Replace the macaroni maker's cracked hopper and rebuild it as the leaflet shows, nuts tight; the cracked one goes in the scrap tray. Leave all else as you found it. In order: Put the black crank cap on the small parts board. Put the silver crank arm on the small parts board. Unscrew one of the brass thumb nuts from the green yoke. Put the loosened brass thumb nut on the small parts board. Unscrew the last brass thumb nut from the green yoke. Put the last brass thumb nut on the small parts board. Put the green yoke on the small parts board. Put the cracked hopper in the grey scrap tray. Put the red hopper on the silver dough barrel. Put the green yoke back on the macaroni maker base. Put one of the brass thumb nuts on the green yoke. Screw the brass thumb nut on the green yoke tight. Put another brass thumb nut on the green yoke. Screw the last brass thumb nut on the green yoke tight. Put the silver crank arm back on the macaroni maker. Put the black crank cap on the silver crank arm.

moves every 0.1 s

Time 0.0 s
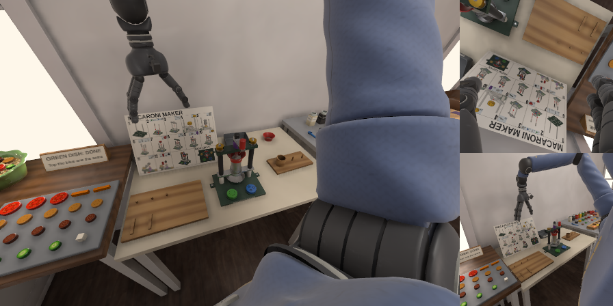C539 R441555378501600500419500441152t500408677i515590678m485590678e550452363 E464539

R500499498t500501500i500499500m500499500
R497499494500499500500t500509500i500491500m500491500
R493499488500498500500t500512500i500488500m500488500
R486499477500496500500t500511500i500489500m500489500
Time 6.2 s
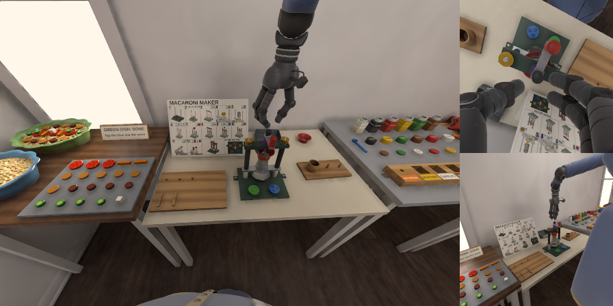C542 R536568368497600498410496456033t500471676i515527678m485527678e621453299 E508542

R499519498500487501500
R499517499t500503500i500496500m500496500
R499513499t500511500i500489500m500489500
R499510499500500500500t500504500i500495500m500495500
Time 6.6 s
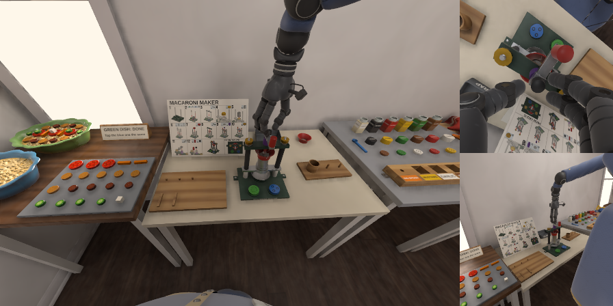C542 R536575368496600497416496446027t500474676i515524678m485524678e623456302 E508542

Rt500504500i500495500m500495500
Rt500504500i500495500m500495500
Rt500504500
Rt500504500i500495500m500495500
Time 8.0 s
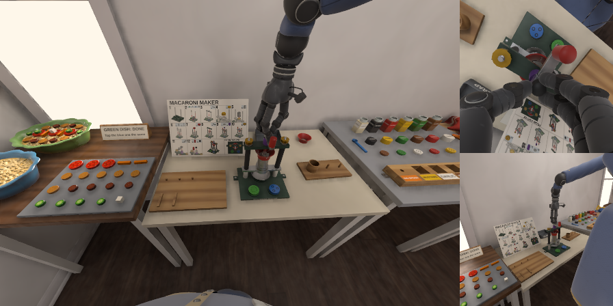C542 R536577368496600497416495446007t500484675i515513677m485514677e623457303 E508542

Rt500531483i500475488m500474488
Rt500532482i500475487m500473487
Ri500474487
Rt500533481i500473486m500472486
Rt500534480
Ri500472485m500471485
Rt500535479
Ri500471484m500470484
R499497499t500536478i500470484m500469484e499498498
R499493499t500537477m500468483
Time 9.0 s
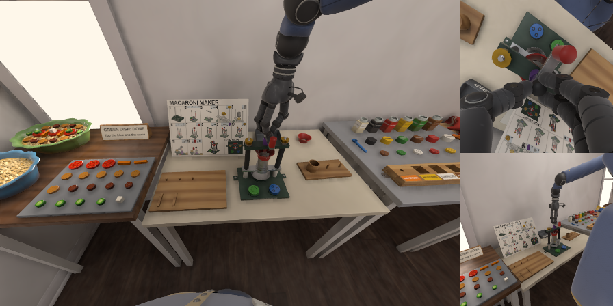C542 R536577368496600497416495446006t500484675i515513677m485514677e623456303 E508542

R499488499t500538476i500469483
R499484499
R499482499
R499482499
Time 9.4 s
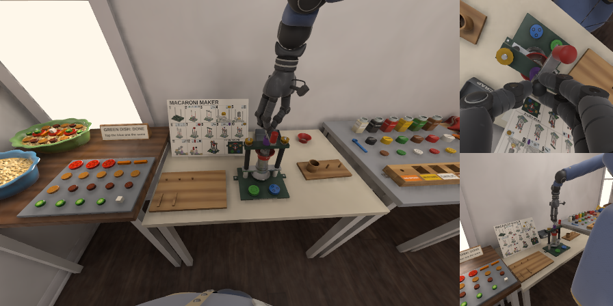C542 R537571368496600497416495446006t500485675i515513677m485514677e622454300 E508542

R499484499
R499486499
R499488499
R498488499e497494495
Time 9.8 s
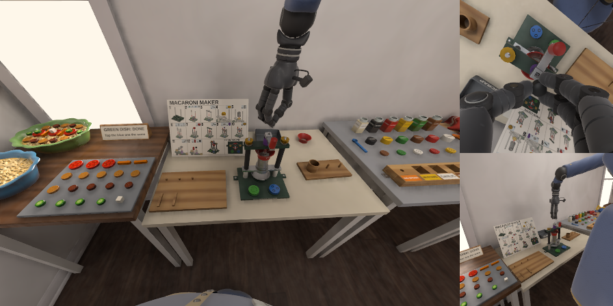C542 R537565368496600497416495446006t500485675i515513677m485514677e622452298 E508542

R498489499
R499489499
R499492499
R499495499
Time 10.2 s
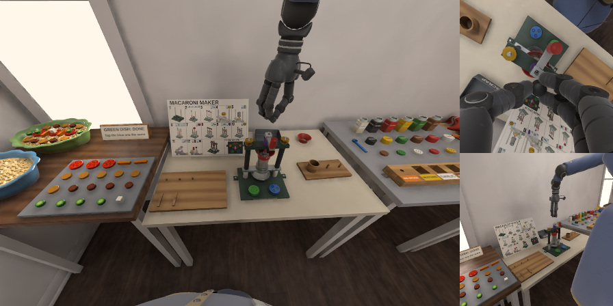C542 R537562368496600497416495446006t500485675i515513677m485514677e621450296 E508542

hold
Rt500537477m500467482
hold
R494499499t500533481i500472485m500471485
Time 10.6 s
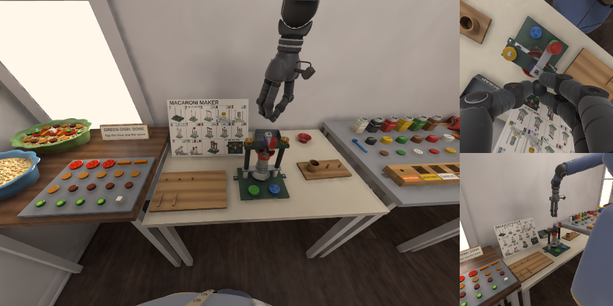C542 R536561368496600497416495446006t500485675i515513677m485514677e621450296 E508542

R486498499500502500500t500528485i500476488m500475488
R473498499500504499500t500523489i500480491m500479491
R459501498500506499500t500518492i500484493m500483493e475498518
R449507498501507499500t500513495i500488495m500487495e469500523
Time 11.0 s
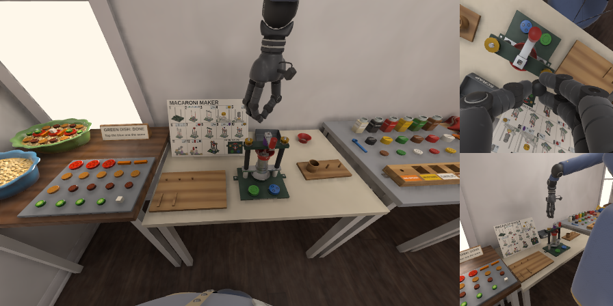C542 R523562368497600497412496452007t500484675i515513677m485514677e613449301 E508542

R445514498501508499500t500512495i500489495m500488495e467505529
R446524498500509500500t500511496i500490496m500489496e467512534
R449533498500509500500i500491496m500490496e468517536
R456541498500509500500t500511496e471522537
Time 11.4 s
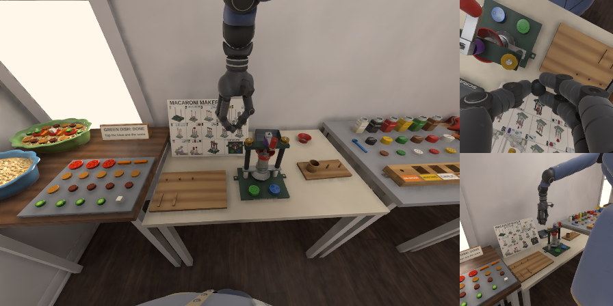C542 R502574368499600498407498464008t500483676i515513677m485514677e598452314 E508542

R462546498501509500500t500510496i500492497m500491496e474526537
R468551498501509500500e477529537
R474554498501509501500i500493497m500491497e480532536
R480557498501509501500e482534534
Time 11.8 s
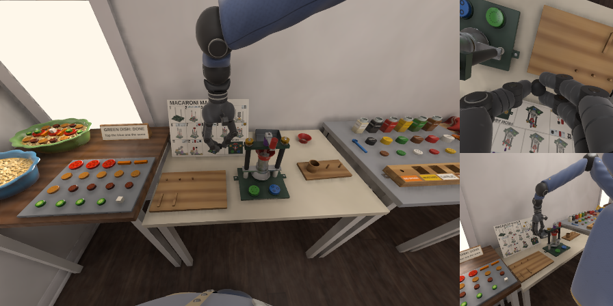C542 R489596367499600499403499477009t500483676i515513677m485514677e586464329 E508542

R485559499501509500500e484537532
R489559499501509500500e485539531
R492559499501509500500e487539529
R495553499501508500500e490536525
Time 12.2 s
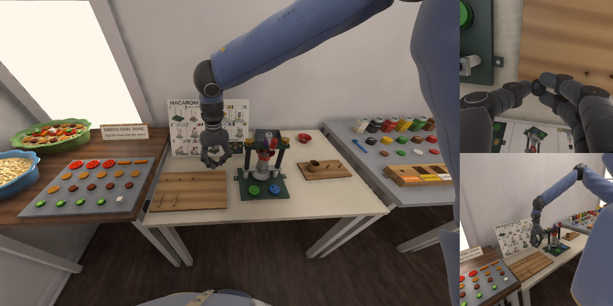C542 R485622367500600499401500489009t500483676i515513677m485514678e578479342 E508542

R498545499501506500500e492531519
R499532499501504500500
R500520498500502500500
R499512499500501500500
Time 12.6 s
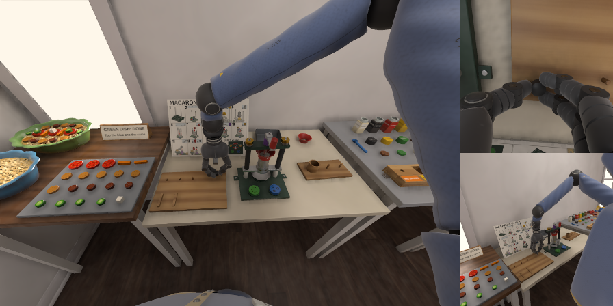C542 R485634367500600499400500495009t500483676i515513677m485514678e575489348 E508542

R499509499
R499505499t500505498i500496498m500496498
Rt500501500i500499500m500499500
Rt500498500i500501500m500502500
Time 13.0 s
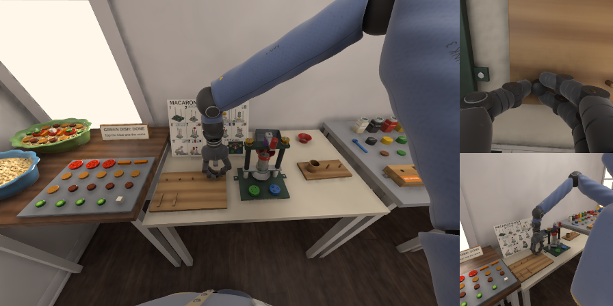C542 R485636367500600500400500495010t500482676i515514678m485515678e575491350 E508542

R499499499t500497500i500503500m500503500
Rt500496500i500504500m500504500
Rt500492500i500510500m500509500
Rt500491500i500512500m500511500
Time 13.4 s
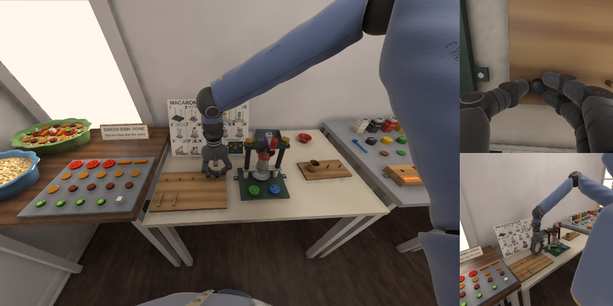C542 R485636367500600500400500495023t500476676i515520678m485521678e575491350 E508542

Rt500494500i500509500m500508500
hold
hold
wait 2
R499491500
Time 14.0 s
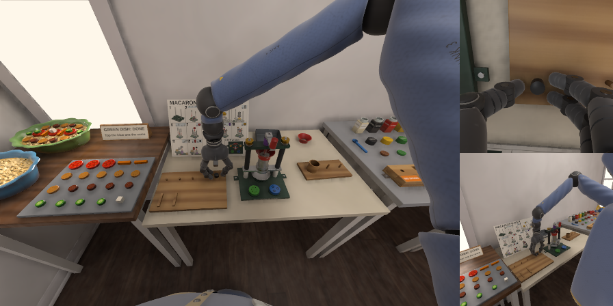C542 R485636367500600500400500495033t500471676i515527678m485527678e575491350 E508542

R499481500
R500467499t500501500m500499500e506480488
R501456498e508472483
R503446498e512468479
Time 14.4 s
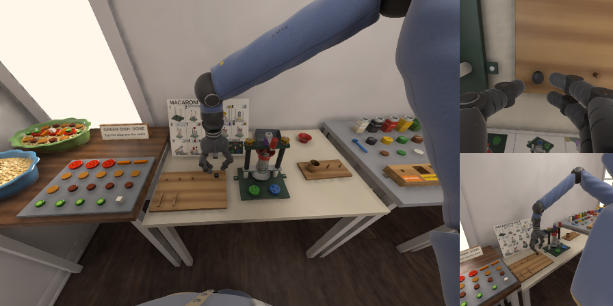C542 R485624367500600500400500495032t500472676i515527678m485527678e578482344 E508542

R506441498e516468477
R511441498e518468474
R514442498e521469472
R519444497e523471471
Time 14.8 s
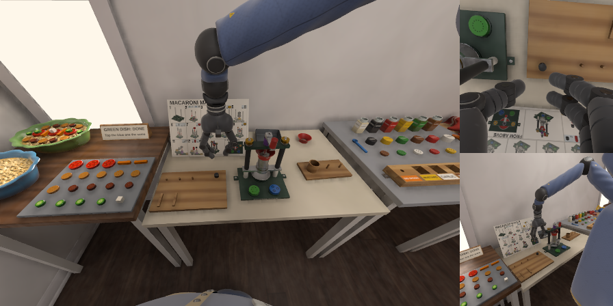C542 R490599366500600500400500495032t500472676i515527678m485526678e586468333 E508542

R524445496e526473469
R529448495e529475468
R534452494e531478467
R539456493e534482466
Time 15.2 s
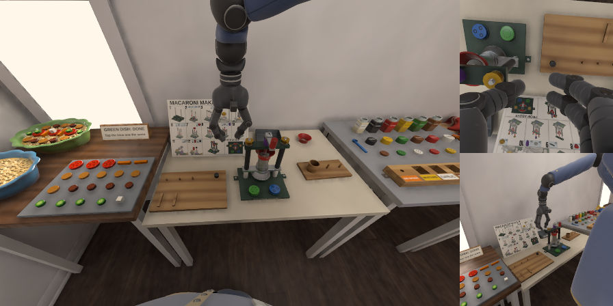C542 R502577365499600500400499495032t500472676i515527678m485526678e598456318 E508542

R543461493e536486465
R548468493e538489465
R551475492e539493467
R549487492e537500473
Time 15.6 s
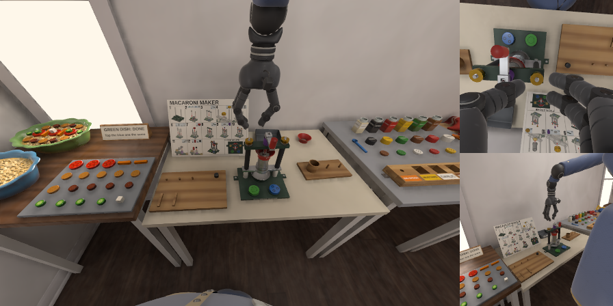C542 R522563362499600500400499495032t500472676i515527678m485526678e615451303 E508542

R543499494e532505480
R528509496
R513511498
R503508499
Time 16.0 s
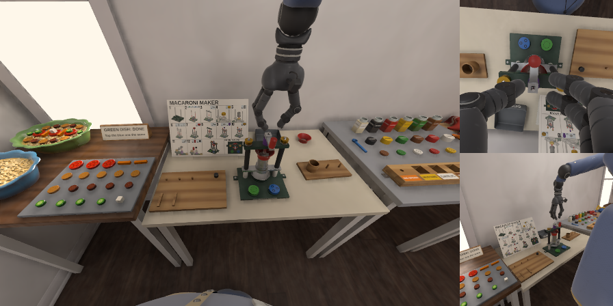C542 R535565360499600500400499495032t500472676i515527678m485526678e624454298 E508542

hold
hold
hold
R499506497505500500500
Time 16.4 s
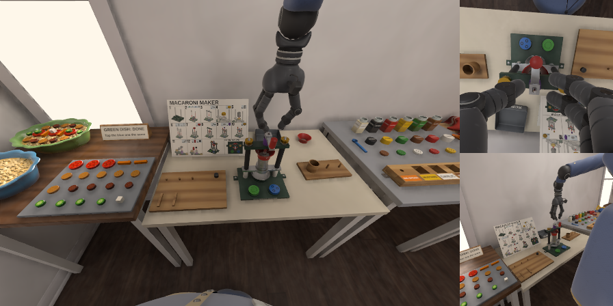C542 R536566360500600500400500495032t500472676i515527678m485526678e625454298 E508542

R499515497509501500500
R500524497509501501500
R500529498507500501500e511513506
R499526498505500500500
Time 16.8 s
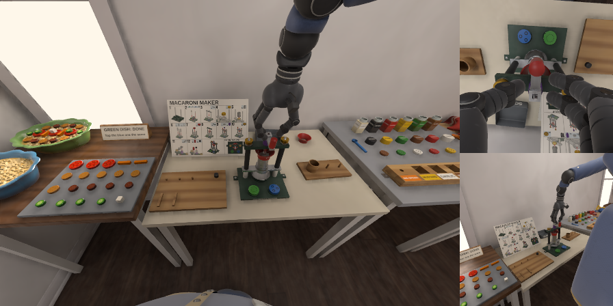C542 R536575359499599511400500496032t500472676i515527678m485526678e629458299 E508542

R498518498t500504500i500497500m500496500
R498512499t500510500i500490500m500495500
R499508499t500505500
R499504499t500505500i500496500m500495500
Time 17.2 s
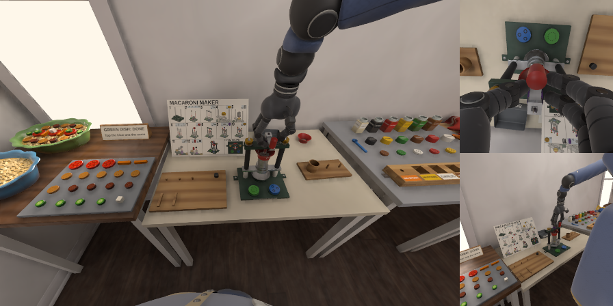C542 R536582359500599513400500496020t500479677i515520678m485522678e629460302 E508542

Rt500503500i500496500m500495500
Rm500495500
Rt500506498i500495499m500496499
Rt500513494i500490496m500492496
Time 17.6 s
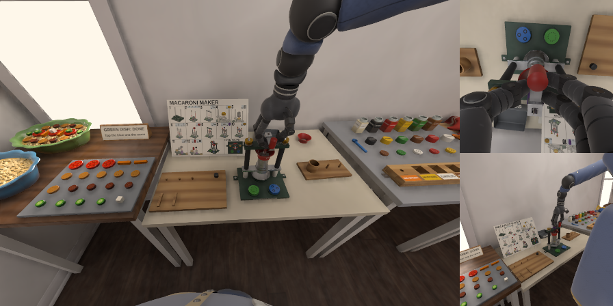C542 R536583359500599513400500496015t500480677i515518678m485518678e629460302 E508542

R499499499t500519491i500486494m500488494
Rt500517492
Rt500517493i500485495m500487496
Rm500487496
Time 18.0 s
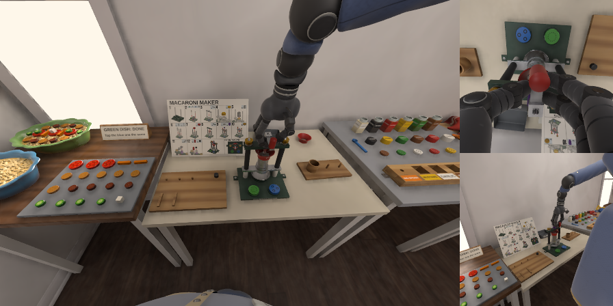C542 R536583359500599513400500496012t500483675i515517677m485518677e629461302 E508542

hold
Ri500485494m500487495
R499497499498500500500
R499495500492500500500
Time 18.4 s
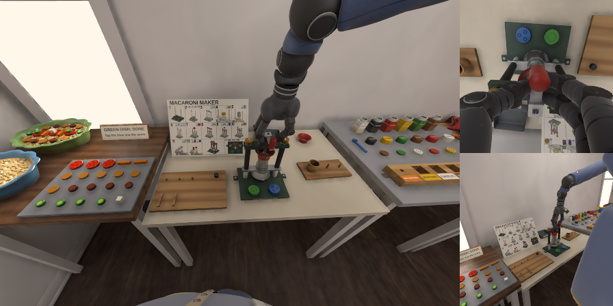C542 R536582359500599512400500496012t500482676i515517678m485518677e629461302 E508542

R499491501489500499500
R498488501492500499500e492496502
R498482499496499500500e495492495
R498473497498498500500
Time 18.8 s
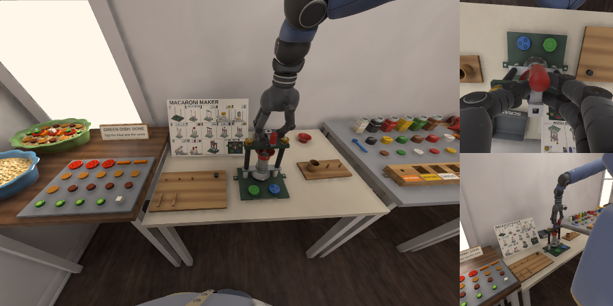C542 R536578359500600500400500495012t500482676i515517678m485517677e626459302 E508542

R494469497500495500500
R482473495500491499500
R467483490500486499500e477487502
R451496486500482499500e468490512
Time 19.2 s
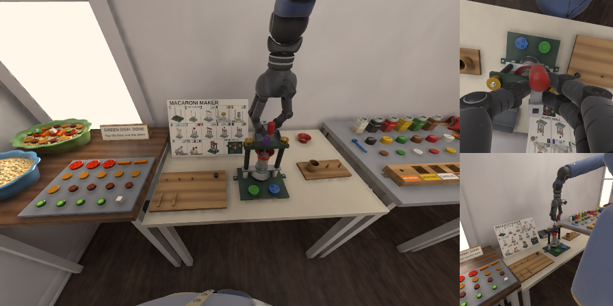C542 R529567357500600500402500482012t500482676i515517678m485517677e620453300 E508542

R443508483500480500500e464495521
R441518482500478500500e461499526
R442523482500477501500e459502528
R443527482500478501500e457506529
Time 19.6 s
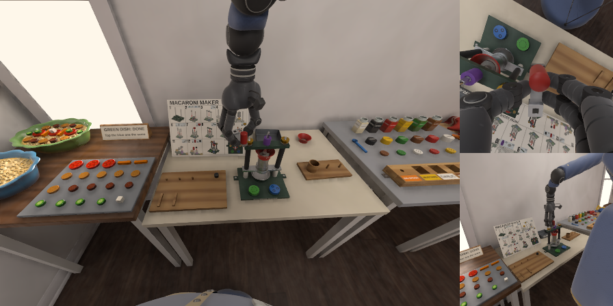C542 R505574350501600500412501452012t500482676i515517678m485517677e602451310 E508542

R444529483500478501500e454508529
R444531483500478501500e452511529
R445532483500477501500e450512528
R446534483500477501500e448514526
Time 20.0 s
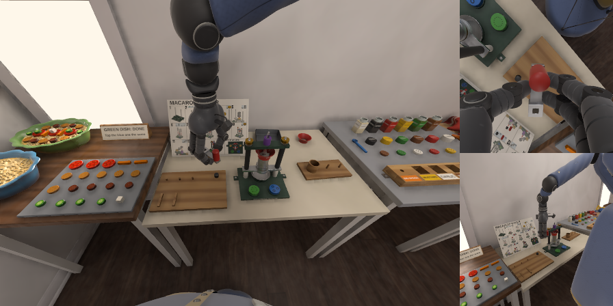C542 R482587344501600500432501426012t500482676i515517678m485517677e580454322 E508542

R447535483500478501500e447516524
R448537484500478501500e446518522
R449538485500477501500e445520519
R450540485500477501500e444522517
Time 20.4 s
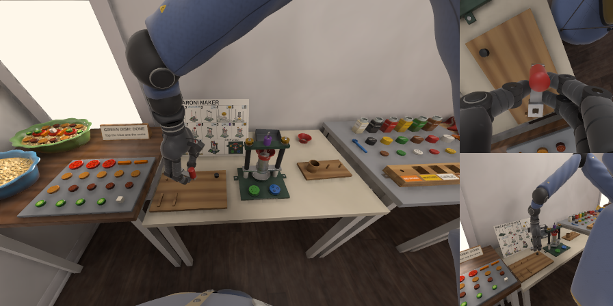C542 R460603337501600500461500408012t500482676i515517678m485517677e555460331 E508542

R452542485500478501500e444524515
R455544486501478501500e444526513
R460545488501479501500e449528511
R470543491500481501500e459527510
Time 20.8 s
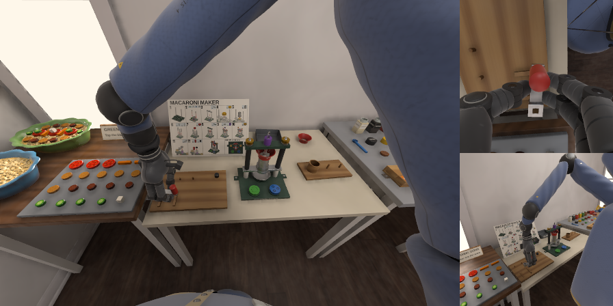C542 R441622332501600500492500400012t500482676i515517678m485517677e530470336 E508542

R482537494500486501500e472523509
R493526498501493501500
R499516499
R501510500
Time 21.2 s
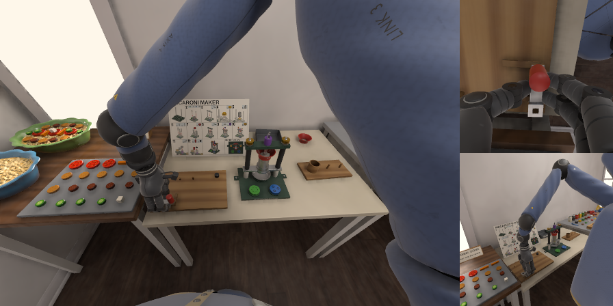C542 R436634330501600500505500400012t500482676i515517678m485517677e521478338 E508542

R501507499500500501500t500510496i500491496m500492497
R500503499t500502500i500498500m500499500
R500500499t500499500i500501500m500501500
Rt500498500i500502500m500503500
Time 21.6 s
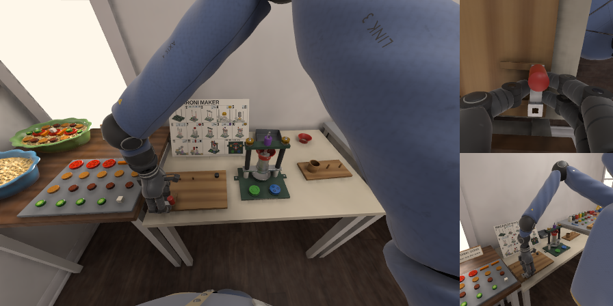C542 R437636330500600500505500400015t500481676i515518678m485518678e521479339 E508542

Rt500497500i500504500m500504500
Rt500494500i500507500m500506500
Rt500493500i500507500m500506500
hold
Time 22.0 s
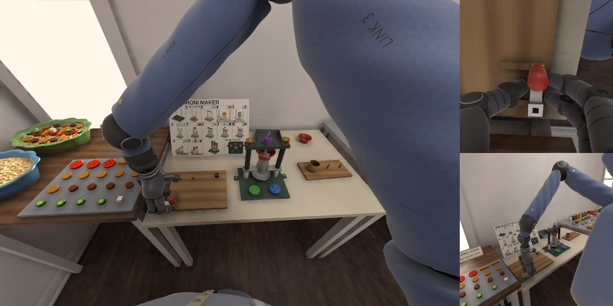C542 R437636330500600500505500400026t500475676i515524678m485524678e521479339 E508542

hold
hold
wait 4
R501500500
hold
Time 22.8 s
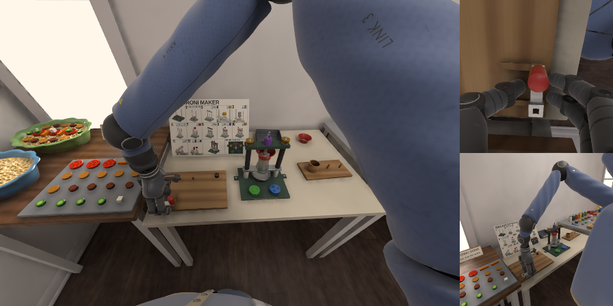C542 R437637330500600500505500400031t500473676i515526678m485526678e521480339 E508542

hold
hold
R500489499
R500478499
R501465499500501500500e513478489
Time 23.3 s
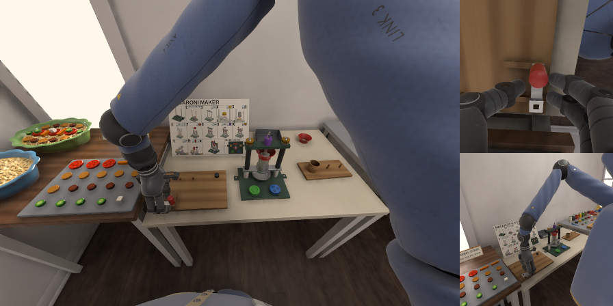C542 R437632330500600500505500400031t500473676i515526678m485526678e523477338 E508542

R504455500500503500500t500497500i500503500m500503500e519472485
R514448504500506500500e532470486
R527449509500509500500e544471488
R538452512500511500500i500501500
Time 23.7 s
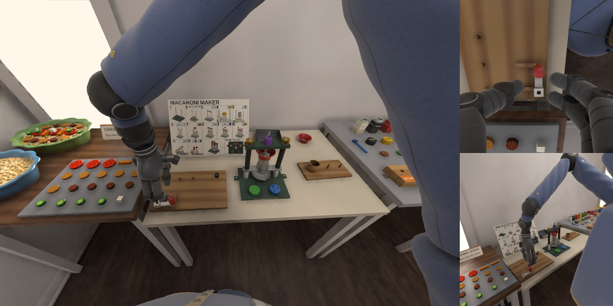C542 R443612333500600500497500400036t500470676i515529678m485529678e536464332 E508542

R545456514500512499500
R548459515500512499500
R549463516499511499500e557482484
R552466517499511499500e556483481
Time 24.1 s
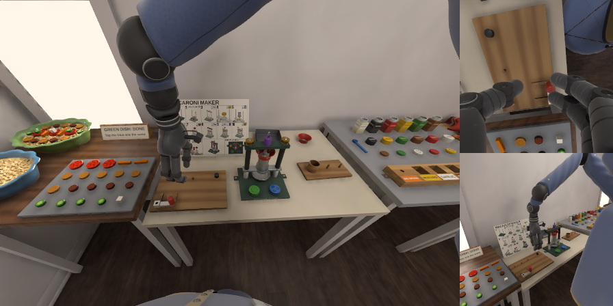C542 R463595339499600500480500402037t500470676i515529678m485529678e560455326 E508542

R552467517500511499500e556486480
R553469518500512499500e554489480
R555472518500512499500e552491478
R555473519500512499500e550493477
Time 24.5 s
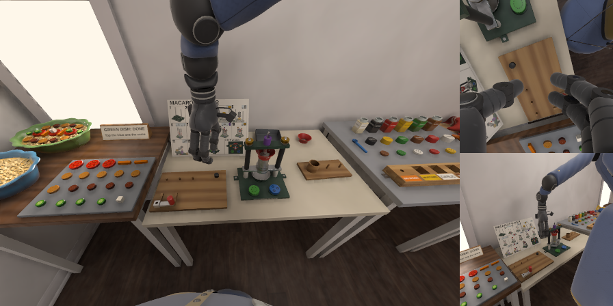C542 R486581347499600500463500407037t500470676i515529678m485529678e585449316 E508542

R555475518500511499500e547495476
R556477519500511499500e544497476
R557479519500512499500e542498476
R558481520500512499500e539500477
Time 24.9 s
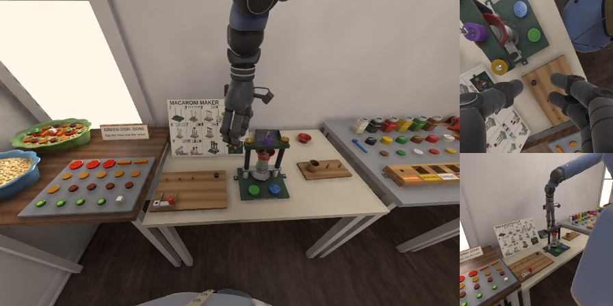C542 R510572354499600500448499415037t500470676i515529678m485529678e605448305 E508542

R559484520500511498500e536502478
R559489521500511498500e534505480
R560494521500512498500e532507482
R558504519500512499500e530511488
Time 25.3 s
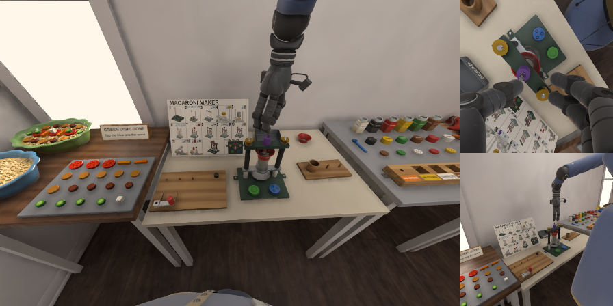C542 R536567363499600500434499425037t500470676i515529678m485529678e621450295 E508542

R553514518500511499500e528514495
R539527513500510498500e521518505
R523536508501508498500e514520513
R509535504501505499500e508518515
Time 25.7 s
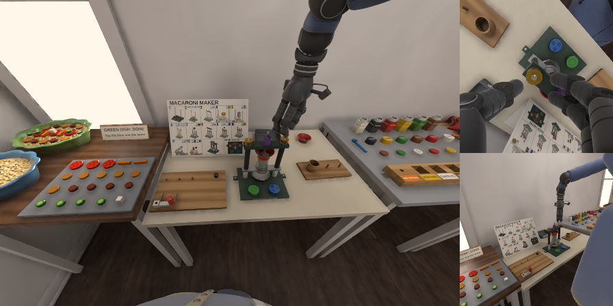C542 R553577369499600500424499435037t500470676i515529678m485529678e630457296 E508542

R502526501t500503500i500496500m500496500
R499518499t500507500i500493500m500493500
R498511498t500505499i500495499m500496499
R499505499t500502500i500497500m500498500
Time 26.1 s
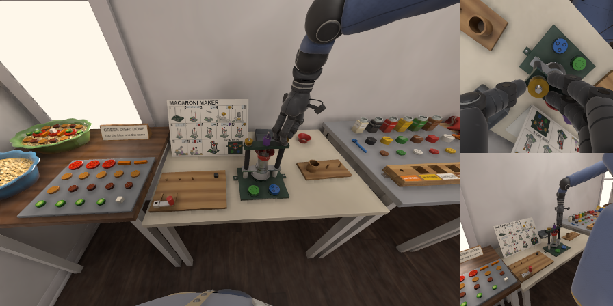C542 R554586369500600500423500436027t500475676i515524678m485524678e632461300 E508542

R499501499t500504500i500495500m500501500
Rt500503501
hold
Rt500502499i500498499m500498500
Rt500510496i500492497m500492498
Rt500517493i500486495m500486496
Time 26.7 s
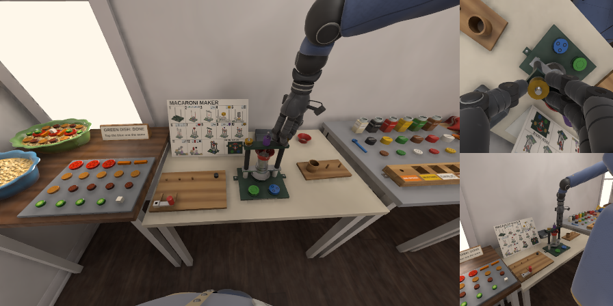C542 R554587369500600500423500436022t500478676i515521678m485524678e632462300 E508542

R498498499t500520492i500484494m500484495
Rt500515494i500487495m500488496
Rt500517493i500487495m500488496
Rt500519492i500485494m500486495
Rt500521491i500483494m500484495
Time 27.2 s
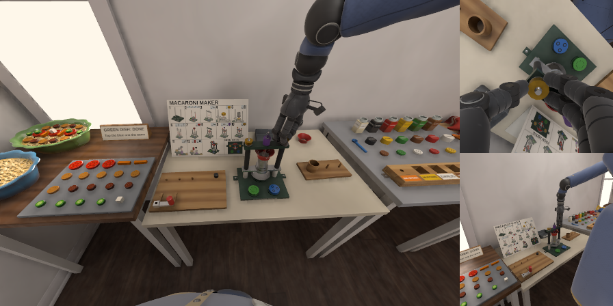C542 R554587369500600500423500436020t500479676i515519677m485522677e632462300 E508542

R497498500500489499500t500522490i500482493m500483494
R497498500500469499500e493494499
R497498500500454500500m500484494
R497498500500450500500e493492496
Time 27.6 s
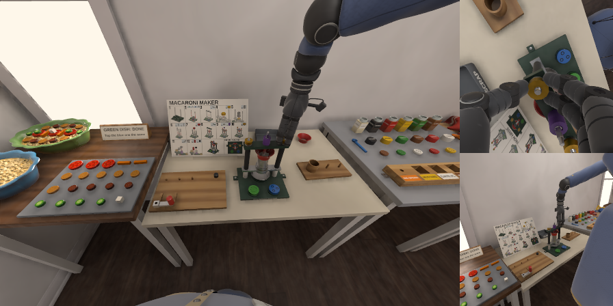C542 R553587369500600500461500408019t500479676i515519677m485522677e630459299 E508542

R496498500501449500500
R496498499501449499500e492491497
R496498499500449499500e491491497
R496498498500449500500e492491496
